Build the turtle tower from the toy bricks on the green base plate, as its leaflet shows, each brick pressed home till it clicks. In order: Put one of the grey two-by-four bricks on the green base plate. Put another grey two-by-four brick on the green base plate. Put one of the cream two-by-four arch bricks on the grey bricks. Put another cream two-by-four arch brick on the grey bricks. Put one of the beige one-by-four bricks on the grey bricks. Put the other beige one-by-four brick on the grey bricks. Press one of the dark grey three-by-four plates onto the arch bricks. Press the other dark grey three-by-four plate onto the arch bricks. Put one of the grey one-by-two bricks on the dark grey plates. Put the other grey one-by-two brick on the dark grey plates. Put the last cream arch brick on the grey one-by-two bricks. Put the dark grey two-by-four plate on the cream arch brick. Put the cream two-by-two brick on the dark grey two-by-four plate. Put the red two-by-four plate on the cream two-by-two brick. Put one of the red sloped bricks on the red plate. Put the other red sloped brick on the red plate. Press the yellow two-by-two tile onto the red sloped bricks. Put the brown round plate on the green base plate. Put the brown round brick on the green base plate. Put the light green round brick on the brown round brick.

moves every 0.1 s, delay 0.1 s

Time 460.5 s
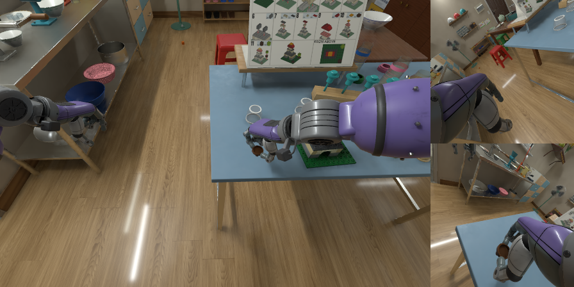C552 R530621328500600500441500581016t516524608i518565608m506545563r490543555e604535278 L416606339501600500474500404027t514482624i515424625m507457574r490459566e387567245 E500552

R502535500
R502525500
R501514500
R501508500
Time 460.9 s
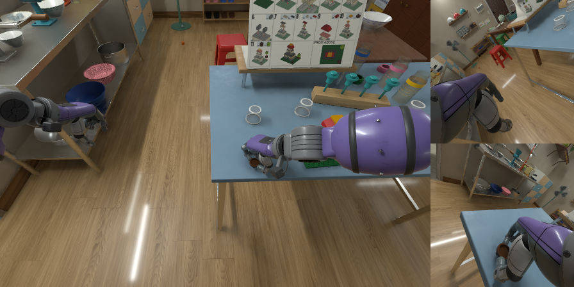C552 R531631328500600500441500580016t516524608i518565608m506545563r490543555e602543278 L416607339501600500474500404027t514482624i515424625m507457574r490459566e387567245 E500552

R501504501
hold
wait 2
R500501500
R500501500500499500500
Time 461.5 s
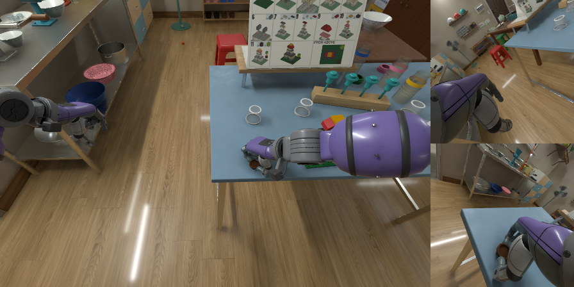C552 R531632328500600500441500580016t516524608i518565607m506545563r490543555e602544278 L416607339501600500474500404027t514482624i515424625m507457574r490459566e387567245 E500552

R500501500
Rt499503499i501493497
Rt500501499i501497499
Rt500499500i500501500
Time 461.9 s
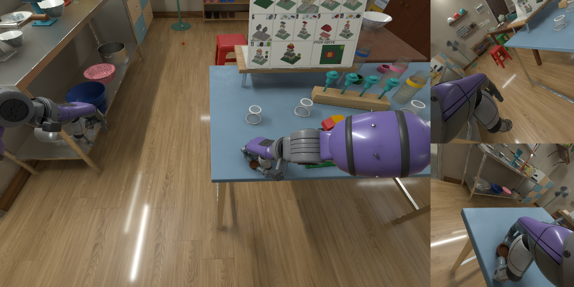C552 R531632328500600500440500580016t515524608i518565608m506545563r490543555e602543278 L416607339501600500474500404027t514482624i515424625m507457574r490459566e387567245 E500552

Ri500501500
Rt500498500i500501500
Rt500497500i500502500
Rt499494500i499507500m500500502r500499502
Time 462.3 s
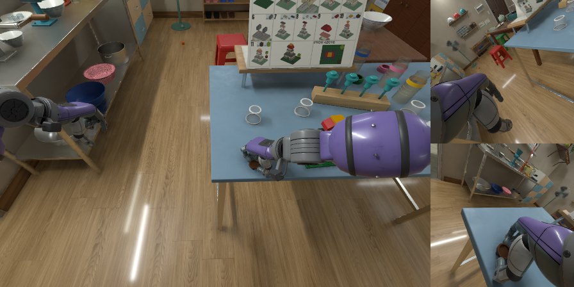C552 R531632328500600500440500580020t516521608i518567608m506545563r490543555e602543278 L416607339501600500474500404027t514482624i515424625m507457574r490459566e387567245 E500552

Rt499493499i499510499m500499506r500499505
Rt500496499i499508499r500498508
Rt501500499i499504500m500500506r500498507
Rm500500506r500499505
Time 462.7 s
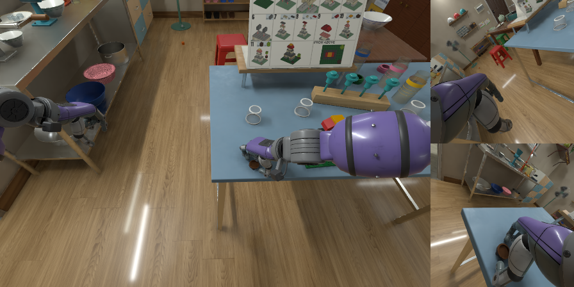C552 R531632328500600500440500580030t515516607i516577607m506544569r490541563e602543278 L416607339501600500474500404027t514482624i515424625m507457574r490459566e387567245 E500552

R500499500r500500503
R500496500r500500502
R500492500m500500501
R500489500m500500501
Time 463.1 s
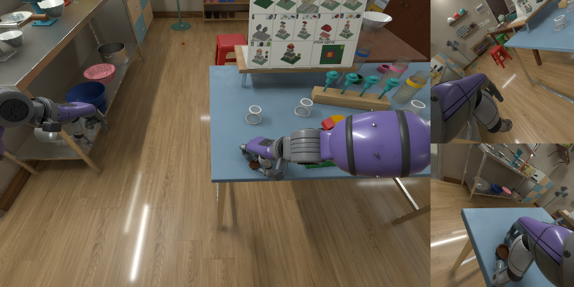C552 R531631328500600500440500580028t516517607i516577608m506544573r490540566e602542278 L416607339501600500474500404027t514482624i515424625m507457574r490459566e387567245 E500552

R500486500
R500482500
R500481499
R500482500e501486501
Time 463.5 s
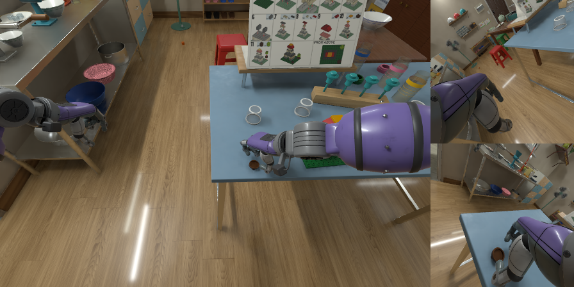C552 R531623328500600500440500580028t516517607i516577608m506544574r490540566e604538278 L416607339501600500474500404027t514482624i515424625m507457574r490459566e387567245 E500552

R500488500
hold
hold
hold
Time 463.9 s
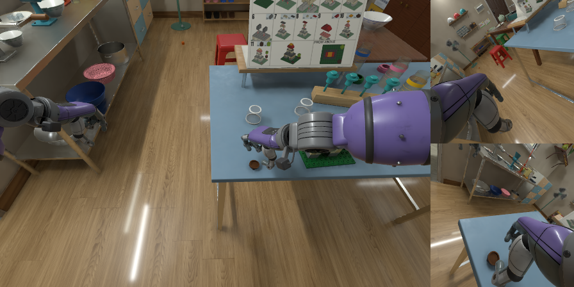C552 R531620328500600500440500580028t516517607i516577608m506544574r490540566e604535278 L416607339501600500474500404027t514482624i515424625m507457574r490459566e387567245 E500552

Re501505498
Re505514493
Re507522489
Re506526488
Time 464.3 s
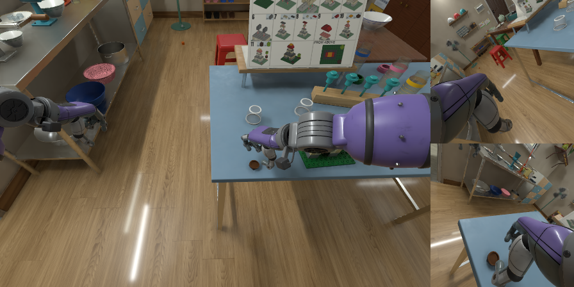C552 R531620328500600500440500580028t516517607i516577608m506544574r490540566e605540275 L416607339501600500474500404027t514482624i515424625m507457574r490459566e387567245 E500552

R500500500e505527487
Re503527487
Re502526487
Re500525488
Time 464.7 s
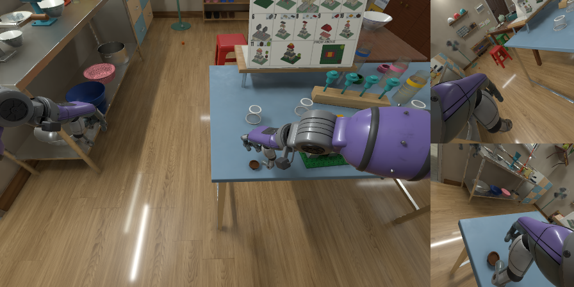C552 R531620328500600500440500580028t516517607i516577608m506544574r490540566e607551270 L416606339501600500474500404027t514482624i515424625m507457574r490459566e387567245 E500552

Re498526488
Re497527487
Re495527487
Re493527487
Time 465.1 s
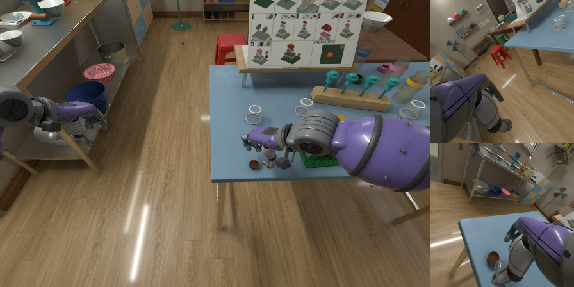C552 R531620328500600500440500580028t516517607i516577608m506544574r490540566e606562265 L416607339501600500474500404027t514482624i515424625m507457574r490459566e387567245 E500552

Re491528487
Re489529487
Re487529487
Re484529487
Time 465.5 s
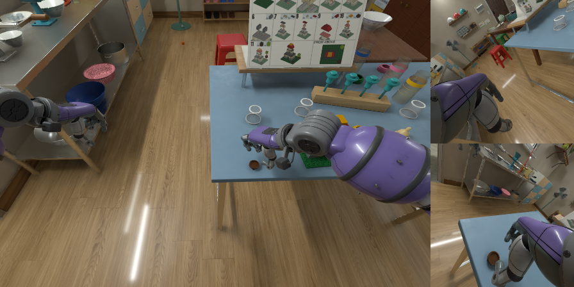C552 R531620328500600500440500580028t516517607i516577608m506544574r490540566e602574259 L416607339501600500474500404027t514482624i515424625m507457574r490459566e387567245 E500552

R500500501e481530486
Re485521490
R500500500
hold
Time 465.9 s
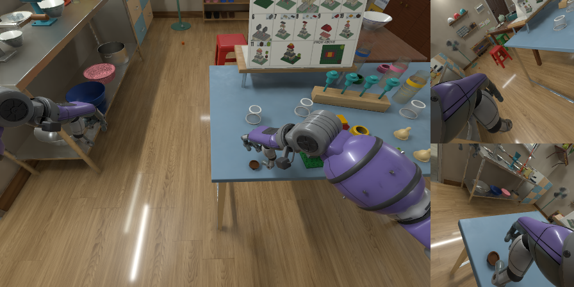C552 R531620328500600500440500580028t516517607i516577608m506544574r490540566e596582255 L416607339501600500474500404027t514482624i515424625m507457574r490459566e387567245 E500552

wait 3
Rt501499503i499503505
Rt502491512i499512514
Rt501481517i499522516
Rt497474513i500524510
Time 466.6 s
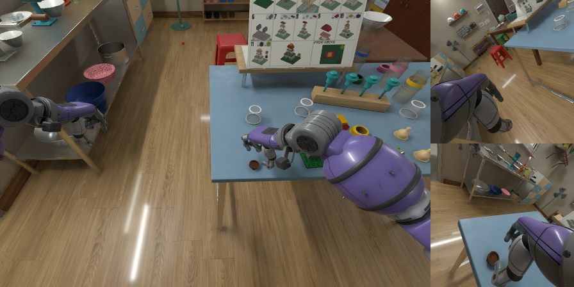C552 R531620328500600500440500580037t517512615i515585618m506544574r490540566e596582255 L416607339501600500474500404027t514482624i515424625m507457574r490459566e387567245 E500552

Rt499480505
Rt499489499
Rt500495499
hold
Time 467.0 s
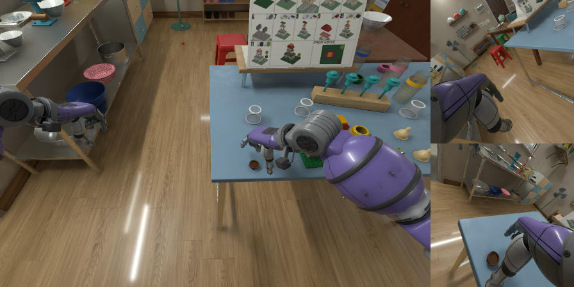C552 R531620328500600500440500580070t516489623i515605624m506544574r490540566e597582255 L416607339501600500474500404027t514482624i515424625m507457574r490459566e387567245 E500552

Rt499499500
hold
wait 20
R498500498507500490500t500505502i500489502
R496499496515500480500t500511502i500483502
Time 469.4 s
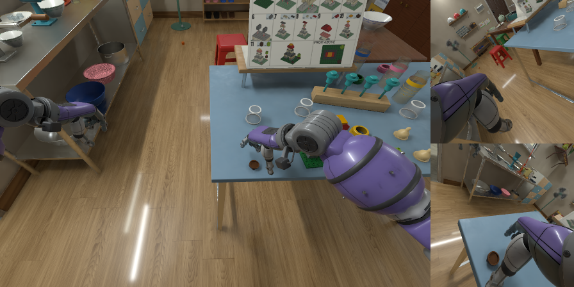C552 R531620328505600504440500580070t515489623i515603624m506544574r490540566e596583255 L416607339501600500474500404027t514482624i515424625m507457574r490459566e387567245 E500552

R495499495518500476500t500511501i500484501
R495501495519501475500t500512500i500489500
R496504496519501475500t500510500i500489500
R496505496519500476500t500511500i500489500
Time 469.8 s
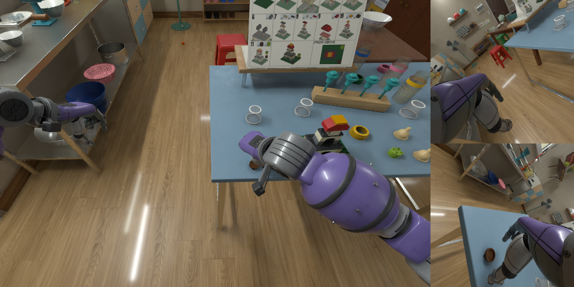C552 R531620327539588528441500580046t515503625i515584626m506544574r490540566e590588255 L416607339501600500474500404027t514482624i515424625m507457574r490459566e387567245 E500552

R496506497518500476500t500511500i500496500
R497507497518500475500t500510500i500497500
R497507498519500475500t500500499i500496500
R497507498519500475500t500503500i501490499m500500498r500500498
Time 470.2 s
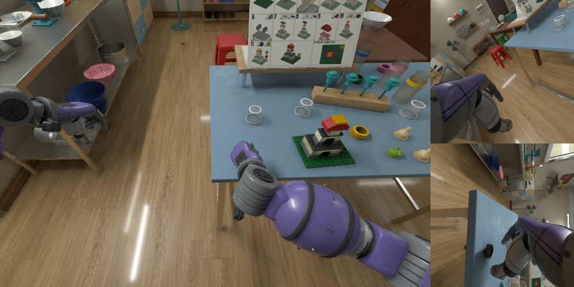C552 R530622326565559548441500580032t515514625i515578626m506544574r490540566e582593253 L416607339501600500474500404027t514482624i515424625m507457574r490459566e387567245 E500552

R498507499518500476500i500499500m501500500r500500501e483508501
R498508499517500477500i500499500m500500501r500500501e484506502
R499505500511500485500t500502500i500505500m500500501r500500501
R499503499
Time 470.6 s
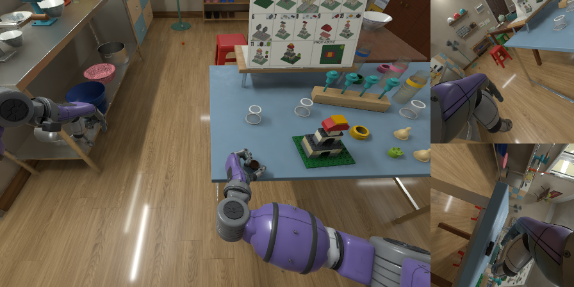C552 R530624326578524558441500581029t515516625i515575625m506544574r490540566e576596254 L416607339501600500474500404027t514482624i515424625m507457574r490459566e387567245 E500552

R500502500501500499500t500501500i500502500
R501502500
R500502500
R500502500
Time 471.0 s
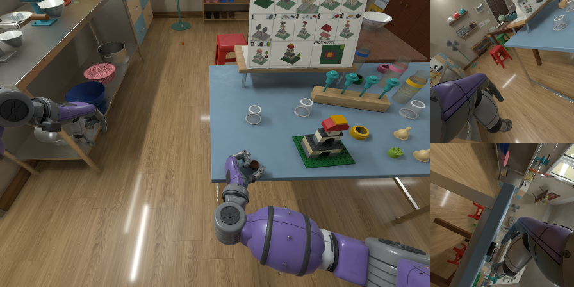C552 R530624326578524558441500581029t515517625i515577625m506544574r490540566e575596254 L416607339501600500474500404027t514482624i515424625m507457574r490459566e387567245 E500552

hold
R500502500
R500503500
R500505500
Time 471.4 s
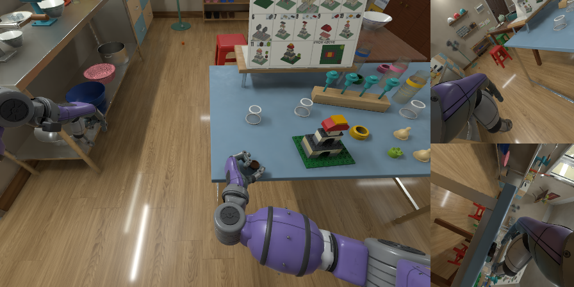C552 R530625326578524558441500581029t515517625i515577625m506544574r490540566e575597253 L416607339501600500474500404027t514482624i515424625m507457574r490459566e387567245 E500552

R500506500
R500507500
R500506500
R500505500
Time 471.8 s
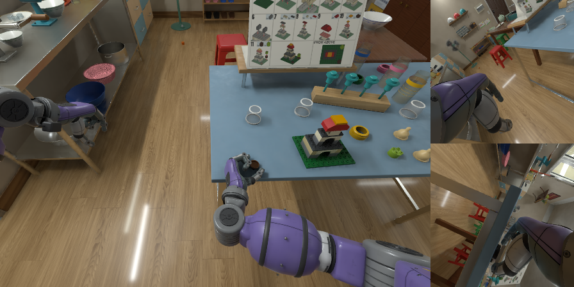C552 R530628326578524558441500581029t515517625i515577625m506544574r490540566e574597253 L416607339501600500474500404027t514482624i515424625m507457574r490459566e387567245 E500552

hold
R500502500
hold
hold
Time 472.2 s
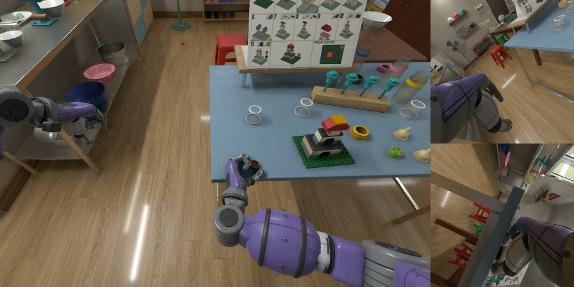C552 R530629326578524558441500581029t515517625i515577625m506544574r490540566e574597253 L416607339501600500474500404027t514482624i515424625m507457574r490459566e387567245 E500552

hold
R500501500
R500502501t500503500i500497500
Rt500505500i500495500
Rt500506500
Rt500505500i500495500
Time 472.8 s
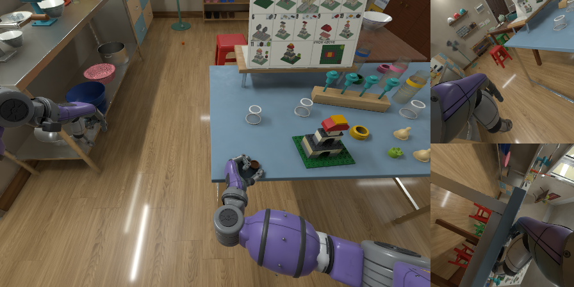C552 R530629327578524558441500581024t515519625i515574625m506544574r490540566e574597253 L416607339501600500474500404027t514482624i515424625m507457574r490459566e387567245 E500552

Rt500505500i500495500
Rt500505500
Rt501505500i500495500
Rt501505500i500495500
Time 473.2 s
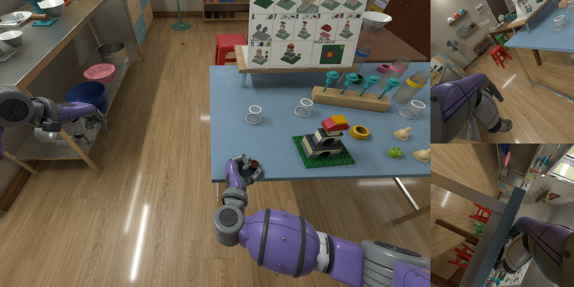C552 R530629327578524558441500581017t515524625i515569626m506543574r490540566e574597253 L416607339501600500474500404027t514482624i515424625m507457574r490459566e387567245 E500552

Rt500504499i500496499
Rt501508498i501492498m500500497r500500497
Rt501509497i501491497
Rt501511498i501490498m500500497r500500497
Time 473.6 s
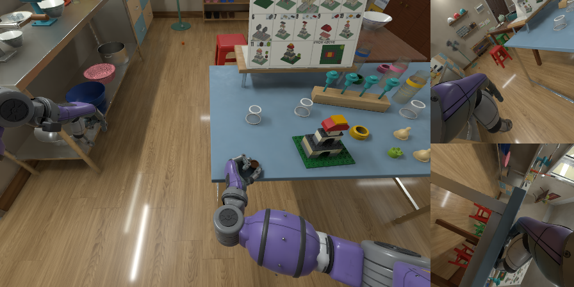C552 R530629327578524558441500581015t515526624i515568625m506544572r490540564e574597253 L416607339501600500474500404027t514482624i515424625m507457574r490459566e387567245 E500552

Rt501507499i501493499m500500497r500500497
Rm500500497
Rm500500497r500500497
Rm500500497r500501498
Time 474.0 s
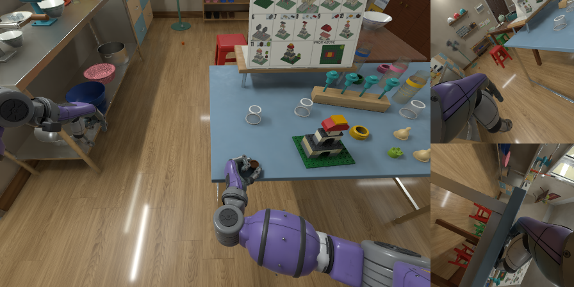C552 R530629327578524558441500581015t515525625i515568626m506544569r490540561e574597253 L416607339501600500474500404027t514482624i515424625m507457574r490459566e387567245 E500552

R500499500
R500497500
R501495500
R501493500
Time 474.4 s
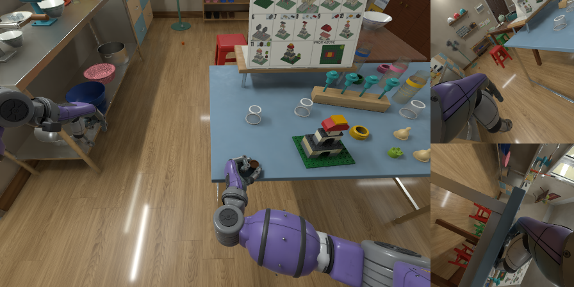C552 R530628327578524558441500581015t515525625i516568626m507544566r490541559e574597253 L416607339501600500474500404027t514482624i515424625m507457574r490459566e387567245 E500552

R500491500
R499490500
R500491500
R500492500
